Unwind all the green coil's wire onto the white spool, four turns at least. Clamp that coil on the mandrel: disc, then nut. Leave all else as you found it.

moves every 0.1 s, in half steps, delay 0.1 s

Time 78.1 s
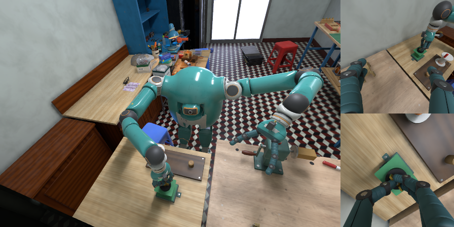C543 R470684327499600500583500556000t500491642i512499643m488513648e430635389 L556632326432558455445500584126t500575646i512426647m488426647e645612406

hold
hold
R499506494501482498500t500514493i500495497m500475487
R499506494500462500500t500505498i500498499m500491497
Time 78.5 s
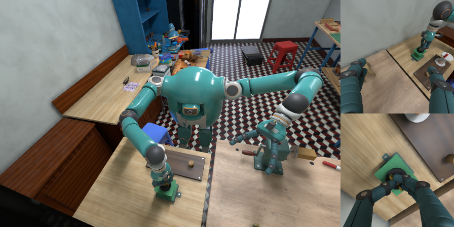C543 R470684327499600500582500557000t500491642i512499643m488513648e430634389 L556632326432558455445500584126t500575646i512426647m488426647e645612406

R499506494498458499500t500499500i500500499m500501500
R501504496498462499500t500497500i500501499m500503500
R501500496500476497500t500495501i500501499m500505500
R501494496t500494501i500502500m500505500
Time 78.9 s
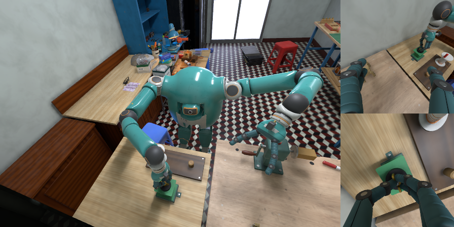C543 R469684327499600500563500578001t500490641i512503644m488514648e429634390 L556632326432558455445500584126t500575646i512426647m488426647e645612406

R501482498498498499500t500482503i500519501m500513499
R500468503497498500500t500483503i500523501m500510499
R500456513492498501500t500490502i500520501m500506499
R498452524486500499500t500499501i500508501
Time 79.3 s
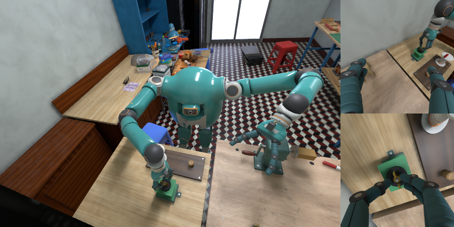C543 R470679327500600498561501579032t500474645i512522645m488525647e427631391 L556632326432558455445500584126t500575646i512426647m488426647e645612406

R497450536478500498500i500501501
R494450542474500497500i500498501
R497452542474500497500
R498460537478500498500
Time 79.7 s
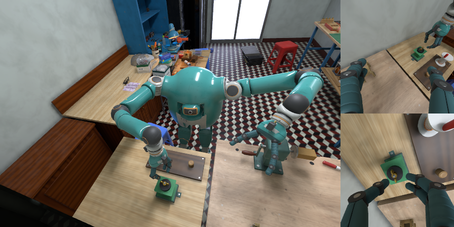C543 R469669334501599483561512578034t500474645i512526646m488525647e418628396 L556632326432558455445500584126t500575646i512426647m488426647e645612406

R500474526486500499500t500499500
R499484514490500500500
R499492507
hold
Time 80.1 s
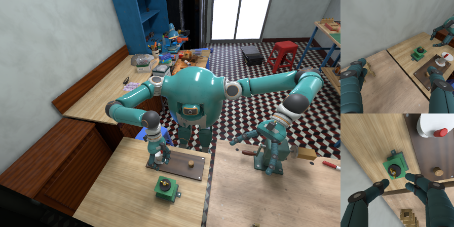C543 R469662339502595470561523576034t500474645i512525647m488525647e410626402 L556632326432558455445500584126t500575646i512426647m488426647e645612406

hold
hold
hold
hold
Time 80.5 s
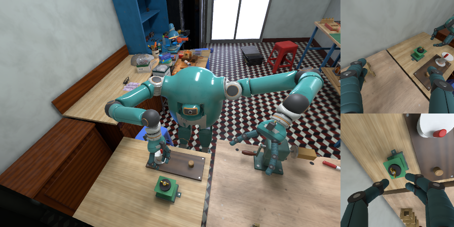C543 R469662340502595470561522576034t500474645i512525647m488525647e410626402 L556632326432558455445500584126t500575646i512426647m488426647e645612406

hold
hold
hold
hold
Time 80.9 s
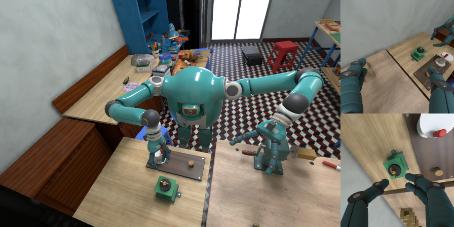C543 R469662340502595470561522576034t500474645i512525647m488525647e411626402 L556632326432558455445500584126t500575646i512426647m488426647e645612406

done
